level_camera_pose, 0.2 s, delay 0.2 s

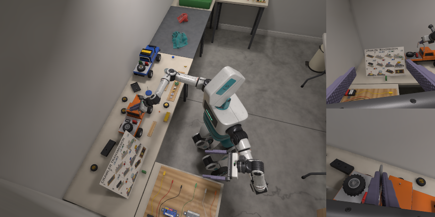R -348 1359 895, -81 58 9, 11 0 99, 7. L 163 1133 363, -93 30 20, 20 -1 98, 128. Base. Camera 2441, -6 84 55, 100 7 0
R413840474419558509511500599007 L541783341407530520520499598128 B500500500

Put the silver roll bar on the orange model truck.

R408855476423558526532500595000
